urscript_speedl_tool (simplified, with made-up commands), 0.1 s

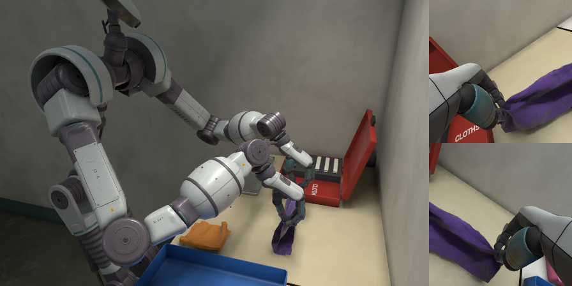R 230 676 1003, 0 100 0, 95 0 -32, 0, tips 22 54 151, 31 70 154, 6 67 153. L 310 676 1223, 0 100 0, -94 0 33, 0, tips 22 -51 151, 29 -69 153, 6 -69 152. Base. Camera 802, 0 38 92, 100 0 0

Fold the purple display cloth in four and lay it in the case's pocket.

right: speedl(in_tool([-0.005, -0.080, 0.084, 0.00, 0.00, 0.00]), a=5)
right: rq_move(255)
right: set_thumb([0.000, 0.000, 0.000])
right: set_index([0.000, 0.000, 0.000])
right: set_middle([0.000, 0.000, 0.000])
left: speedl(in_tool([0.007, 0.079, 0.080, 0.00, 0.00, 0.00]), a=5)
left: rq_move(255)
left: set_thumb([0.000, 0.000, 0.000])
left: set_index([0.000, 0.000, 0.000])
left: set_middle([0.000, 0.000, 0.000])
set_base([0.000, 0.000, 0.00])
